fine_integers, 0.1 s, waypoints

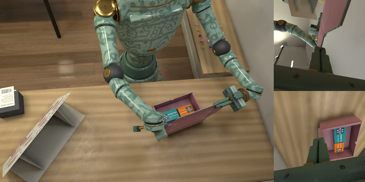R 641 -148 193, 0 28 -96, -100 -6 -2, 2. L 626 128 270, 6 -100 0, 100 6 2, 2. Base. Camera 859 -406 1243, -38 19 -91, 32 95 7
64102,-14763,19307,-21312,19974,2861,202,62562,12761,26973,11737,12216,-11560,201,0,0,0

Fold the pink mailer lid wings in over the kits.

63974,-14756,19339,-21367,20084,3087,0,60851,12771,26707,13125,9959,-9214,46,-1,0,4
